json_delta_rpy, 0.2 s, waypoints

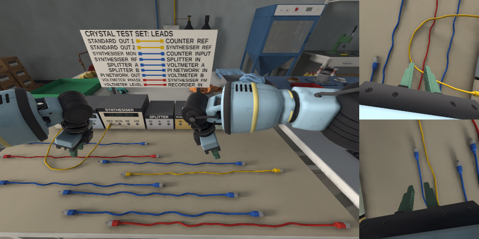R 529 -134 69, 0 -42 -91, -100 0 0, 24. L 537 384 70, 0 42 -91, 100 1 0, 24. Base. Head 0 37. Camera 227 -1 445, 80 0 -60, 0 -100 0

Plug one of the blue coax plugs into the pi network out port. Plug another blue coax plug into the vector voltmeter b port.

{"right": {"position": {"x": -0.5, "y": 0.6, "z": 0.4}, "rotation": {"roll": -0.1, "pitch": -0.1, "yaw": 0.2}}, "left": {"position": {"x": -0.5, "y": 0.7, "z": 0.0}, "rotation": {"roll": -0.1, "pitch": 0.0, "yaw": 0.0}}, "base": {"forward": -1.0, "left": -26.8, "turn_left": 0.0}, "head": {"pan": 0.1, "tilt": 0.1}}
